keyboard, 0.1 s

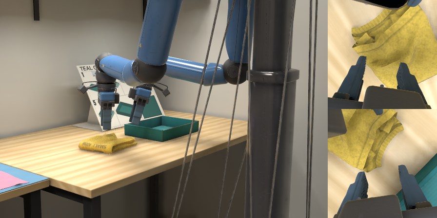R -108 331 1707, -26 96 -12, -21 7 98, 52. L -209 338 1664, -3 100 2, 25 2 -97, 52. Base. Camera 414, 0 17 99, 100 0 0

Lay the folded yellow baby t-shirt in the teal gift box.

R> f1 s5 k1 e4 L> w3 k1 e4
